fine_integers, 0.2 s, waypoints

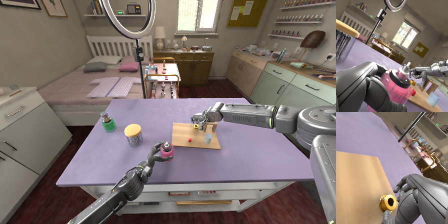R 642 -171 24, 0 0 -100, 88 48 0, 26, tips 13 13 91, 13 67 92, 5 36 62, -8 34 56, -18 32 50. L 461 1 48, 34 -91 -22, -94 -33 -10, 56, tips 13 -5 104, 17 -73 105, 3 -73 105, -11 -74 102, -23 -70 92. Base. Camera 160 3 520, 78 0 -62, 0 -100 0
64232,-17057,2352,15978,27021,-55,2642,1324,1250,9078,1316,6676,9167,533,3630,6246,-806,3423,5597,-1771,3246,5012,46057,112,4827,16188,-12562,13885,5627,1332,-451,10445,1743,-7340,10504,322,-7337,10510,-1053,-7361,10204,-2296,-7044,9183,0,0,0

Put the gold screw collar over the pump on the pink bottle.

64272,-17118,1693,15983,27032,-27,2645,1326,1249,9080,1332,6690,9120,535,3637,6191,-806,3424,5599,-1753,3249,5023,46041,122,4878,16185,-12563,13886,4158,1424,-3940,9745,1725,-5507,10415,385,-6398,10393,-1019,-6913,10197,-2231,-6809,9211,18,13,-3
